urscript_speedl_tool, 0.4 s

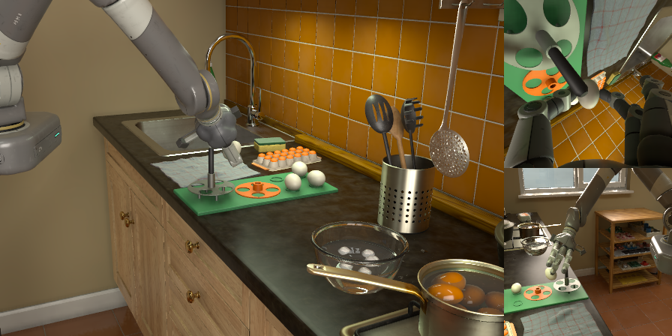R -51 393 1393, 23 65 72, -43 -60 68, 37, tips 0 -31 176, 30 98 175, 0 29 177, -30 95 176. Base. Camera 514, 0 30 95, 100 -1 0

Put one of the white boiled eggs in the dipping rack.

speedl(in_tool([0.084, -0.014, -0.034, 0.18, -0.23, -1.13]), a=5)
rq_move(218)
set_thumb([0.000, 0.000, 0.000])
set_index([0.000, 0.000, 0.000])
set_middle([0.000, 0.000, 0.000])
set_ring([0.000, 0.000, 0.000])
set_base([0.000, 0.000, 0.000])
